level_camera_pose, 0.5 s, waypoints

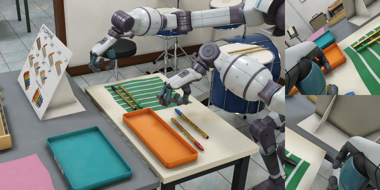R -174 767 1717, 0 100 0, -89 0 -45, 10, tips 24 37 133, 26 80 135, 9 54 93. L 133 769 1391, -14 99 -7, 88 15 44, 24, tips 24 -27 133, 25 -88 135, 9 -54 93. Base. Camera 815, 1 46 89, 100 -2 0
R456692679500600500411500455010t500500500i500500500m500500500 L533692598486599493588515544024t500500500i500500500m500500500 B500500500

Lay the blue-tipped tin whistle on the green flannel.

L549694584489599494589513544024t500499500i500501500
